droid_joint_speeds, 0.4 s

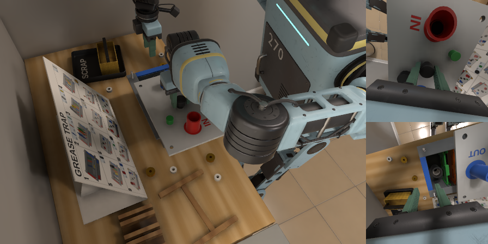R joints 94 50 -80 109 88 -96 49, 436 -243 1050, 0 0 -100, -16 99 0, 40. L joints 109 11 -102 100 97 -80 7, 389 -13 1028, 0 1 -100, 99 16 0, 33. Torso joints 506. Base. Camera 559 524 1705, -19 -55 -81, -96 26 5

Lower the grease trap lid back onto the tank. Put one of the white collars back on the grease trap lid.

[0.02, 0.32, 0.03, -0.24, 0.02, -0.02, -0.56, 0.64, -0.11, -0.58, 0.03, -0.71, 0.03, -0.04, -0.12, 0.78, 0.001, 0.000, 0.000, 0.000]
